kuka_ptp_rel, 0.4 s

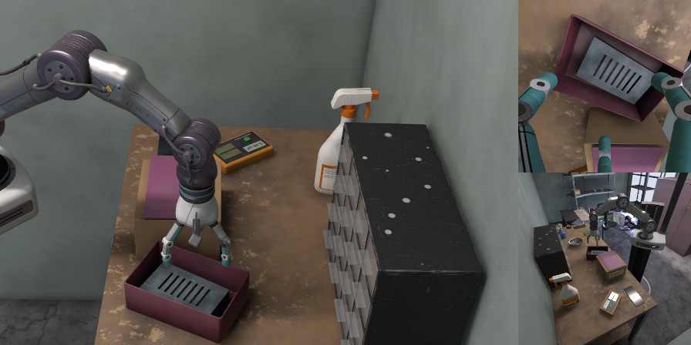R joints 64 46 77 56 -169, 252 -401 155, 1 -1 -100, -25 97 -1, 103, tips 0 -58 124, 50 29 124, -50 29 123. Torso joints 705. Camera -407 -1090 1056, 61 51 -61, 68 -73 6

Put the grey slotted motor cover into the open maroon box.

PTP_REL {A1 -0.02, A2 -0.75, A3 -0.49, A4 1.24, A5 0.02}
GRIP(102.7)
